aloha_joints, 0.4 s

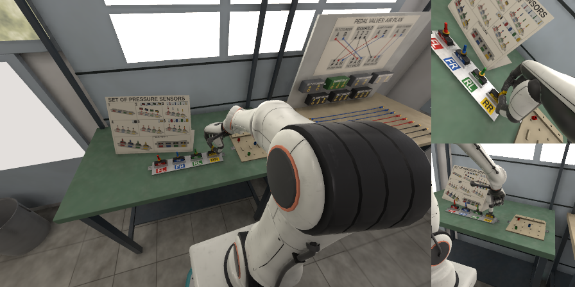R joints 13 -5 128 30 33 -67, 550 -23 915, 1 0 -100, 96 28 1, 0, tips 25 51 154, 27 81 156, 9 64 89, -14 61 79, -31 60 72. Torso joints 422. Base. Camera 19 132 1492, 68 -21 -70, -30 -95 0
[0.219, -0.080, 2.233, 0.524, 0.570, -1.163, 0.00, 0.025, 0.051, 0.154, 0.027, 0.081, 0.156, 0.009, 0.064, 0.089, -0.014, 0.061, 0.079, -0.031, 0.060, 0.072, 0.422, 0.000, 0.000, 0.000]

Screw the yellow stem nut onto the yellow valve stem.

[0.172, -0.110, 2.267, 0.361, 0.464, -0.797, 0.00, 0.027, 0.060, 0.150, 0.028, 0.071, 0.151, 0.009, 0.064, 0.089, -0.014, 0.061, 0.079, -0.031, 0.060, 0.073, 0.422, 0.000, 0.000, 0.000]
